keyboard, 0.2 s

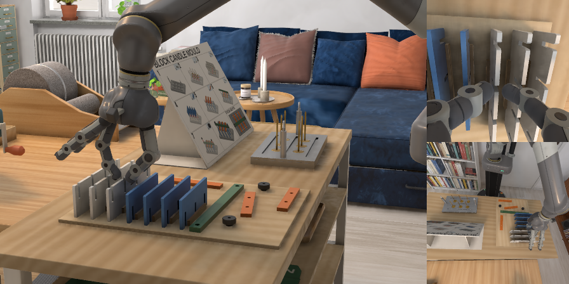R -181 394 1269, -15 99 5, -94 -16 31, 10, tips 0 -18 176, 30 125 157, 0 15 178, -30 124 157. Camera 1264, 0 26 97, 100 1 0

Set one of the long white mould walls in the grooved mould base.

> f9 x1
